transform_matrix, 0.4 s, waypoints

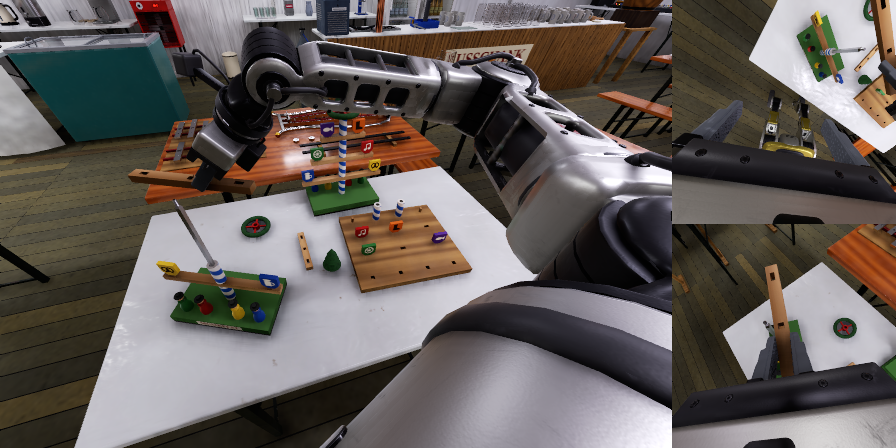R 495 -89 367, 49 46 -74, 69 -72 0, 19. L 386 120 502, 0 0 -100, 0 -100 0, 110. Base. Head -38 45. Camera 104 -49 596, 56 -43 -71, -61 -79 0
right matrix: 0.538 0.689 0.486 0.495 0.513 -0.725 0.460 -0.089 0.669 0.001 -0.743 0.367; gripper: 0.019
left matrix: 1.000 0.001 0.001 0.386 0.001 -1.000 0.001 0.120 0.001 -0.001 -1.000 0.502; gripper: 0.110
base: 0.000 0.000 0.000
head: -0.658 0.787

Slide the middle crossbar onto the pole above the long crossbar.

right matrix: 0.535 0.692 0.486 0.498 0.513 -0.722 0.464 -0.077 0.672 0.001 -0.741 0.369; gripper: 0.000
left matrix: 1.000 0.001 0.001 0.385 0.001 -1.000 0.000 0.120 0.001 0.000 -1.000 0.502
